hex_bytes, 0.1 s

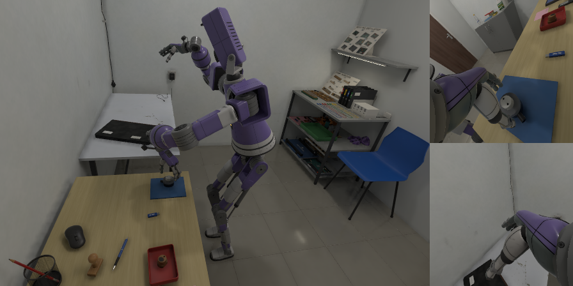R -295 291 1552, -70 67 -23, -50 -23 84, 96, tips 15 -12 123, 21 106 124, 4 106 125, -13 107 122. L -169 778 978, -1 100 0, -87 -1 49, 79, tips 17 0 124, 23 -95 125, 5 -93 125, -10 -40 61. Base. Camera 847, 5 50 87, 100 -10 0

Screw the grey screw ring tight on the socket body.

8008008008008008000008008008008008008008008008008008008007DB7C271A76785B7501D2800800800800800800800800800800800800800800800
